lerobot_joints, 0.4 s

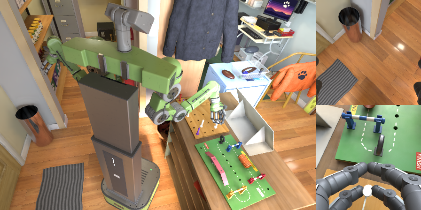R joints 31 -16 67 60 90 138 -62, 347 -526 137, -32 -47 -82, -83 56 0, 0, tips 18 -7 146, 18 6 146, -18 10 147, -18 -13 147. L joints 84 -14 84 68 128 140 -147, 139 678 314, 8 49 -87, 99 -17 0, 126, tips 18 74 147, 18 -74 147, -18 -74 147, -18 74 147. Torso joints 747. Base. Camera -605 -420 1093, 67 25 -70, 41 -91 6
{"right_j1.pos": 31.2, "right_j2.pos": -16.1, "right_j3.pos": 66.5, "right_j4.pos": 59.8, "right_j5.pos": 90.4, "right_j6.pos": 138.3, "right_j7.pos": -62.1, "right_grip.pos": 0, "right_thumb_x.pos": 18.4, "right_thumb_y.pos": -7.2, "right_thumb_z.pos": 145.8, "right_index_x.pos": 18.4, "right_index_y.pos": 5.8, "right_index_z.pos": 145.7, "right_middle_x.pos": -18.4, "right_middle_y.pos": 10.4, "right_middle_z.pos": 147.0, "right_ring_x.pos": -18.4, "right_ring_y.pos": -13.3, "right_ring_z.pos": 147.0, "left_j1.pos": 84.2, "left_j2.pos": -13.6, "left_j3.pos": 83.9, "left_j4.pos": 68.5, "left_j5.pos": 128.0, "left_j6.pos": 140.2, "left_j7.pos": -147.0, "left_grip.pos": 100, "left_thumb_x.pos": 18.4, "left_thumb_y.pos": 74.0, "left_thumb_z.pos": 146.6, "left_index_x.pos": 18.4, "left_index_y.pos": -74.1, "left_index_z.pos": 146.5, "left_middle_x.pos": -18.4, "left_middle_y.pos": -74.1, "left_middle_z.pos": 146.5, "left_ring_x.pos": -18.4, "left_ring_y.pos": 74.1, "left_ring_z.pos": 146.5, "t1.pos": 747.0, "forward.pos": 0.0, "left.pos": 0.0, "turn_left.pos": 0.0}

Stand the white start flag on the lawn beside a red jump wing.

{"right_j1.pos": 40.3, "right_j2.pos": -16.1, "right_j3.pos": 75.8, "right_j4.pos": 58.1, "right_j5.pos": 88.6, "right_j6.pos": 140.1, "right_j7.pos": -76.0, "right_grip.pos": 0, "right_thumb_x.pos": 18.4, "right_thumb_y.pos": -5.2, "right_thumb_z.pos": 144.9, "right_index_x.pos": 18.4, "right_index_y.pos": 2.5, "right_index_z.pos": 144.2, "right_middle_x.pos": -18.4, "right_middle_y.pos": 2.7, "right_middle_z.pos": 144.2, "right_ring_x.pos": -18.4, "right_ring_y.pos": -7.1, "right_ring_z.pos": 144.9, "left_j1.pos": 84.2, "left_j2.pos": -13.6, "left_j3.pos": 83.9, "left_j4.pos": 68.5, "left_j5.pos": 128.0, "left_j6.pos": 140.2, "left_j7.pos": -147.0, "left_grip.pos": 100, "left_thumb_x.pos": 18.4, "left_thumb_y.pos": 74.0, "left_thumb_z.pos": 146.6, "left_index_x.pos": 18.4, "left_index_y.pos": -74.1, "left_index_z.pos": 146.5, "left_middle_x.pos": -18.4, "left_middle_y.pos": -74.1, "left_middle_z.pos": 146.5, "left_ring_x.pos": -18.4, "left_ring_y.pos": 74.1, "left_ring_z.pos": 146.5, "t1.pos": 747.0, "forward.pos": 0.0, "left.pos": 0.0, "turn_left.pos": 0.0}
